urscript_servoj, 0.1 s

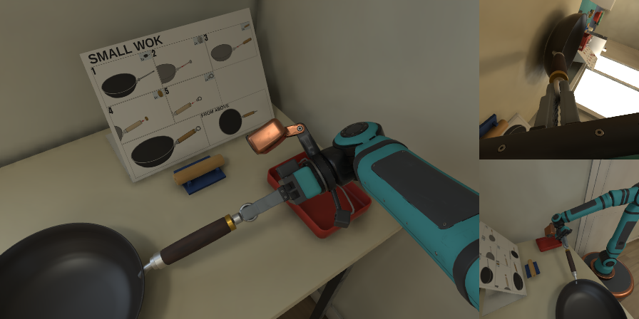R joints 19 -4 121 64 96 -65, 552 44 147, 2 94 -34, -54 30 79, 5. Camera 247 205 657, 61 -28 -74, -39 -92 3
servoj([0.3277, -0.0697, 2.1147, 1.1173, 1.6688, -1.1258])
rq_move(242)

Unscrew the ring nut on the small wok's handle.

servoj([0.3287, -0.0693, 2.1168, 1.1238, 1.6673, -1.7045])
rq_move(255)
